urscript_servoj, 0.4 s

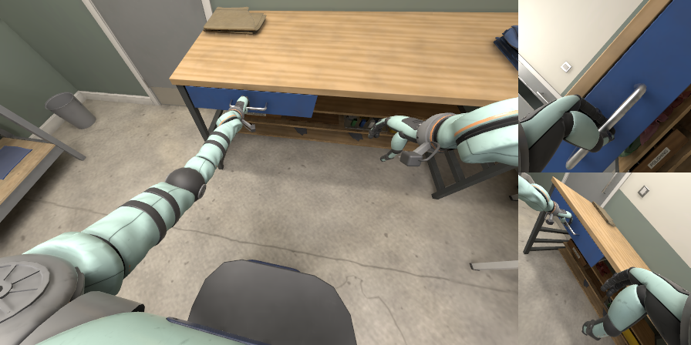R joints 90 86 -77 131 71 -62 82, 516 -204 878, 8 3 -100, 95 29 9, 53, tips 13 6 104, 18 72 105, 3 72 105. L joints 60 12 3 38 -20 -9 37, 804 215 701, 61 0 -79, -79 0 -61, 0, tips 10 -35 102, 17 -37 101, 5 -41 102. Torso joints 142. Base. Head 12 46. Camera 205 16 1231, 47 14 -87, 19 -98 -5
servoj([1.5767, 1.5040, -1.3419, 2.2840, 1.2475, -1.0905, 1.4275]) # right
rq_move(86) # right
set_thumb([0.013, 0.006, 0.104]) # right
set_index([0.018, 0.072, 0.105]) # right
set_middle([0.003, 0.072, 0.105]) # right
servoj([1.0521, 0.2060, 0.0449, 0.6596, -0.3461, -0.1655, 0.6394]) # left
rq_move(255) # left
set_thumb([0.010, -0.035, 0.102]) # left
set_index([0.017, -0.037, 0.101]) # left
set_middle([0.005, -0.041, 0.102]) # left
set_torso([0.142])
set_base([0.000, 0.000, 0.0000])
set_head([0.2009, 0.7996])

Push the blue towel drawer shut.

servoj([1.5745, 1.5031, -1.3427, 2.2827, 1.2449, -1.0885, 1.4272]) # right
rq_move(87) # right
set_middle([0.003, 0.073, 0.105]) # right
servoj([1.1285, 0.2056, 0.0942, 0.5308, -0.4036, -0.1000, 0.6268]) # left
set_thumb([0.018, -0.068, 0.081]) # left
set_index([0.016, -0.024, 0.091]) # left
set_middle([0.005, -0.037, 0.099]) # left
set_base([0.000, 0.000, 0.0003])
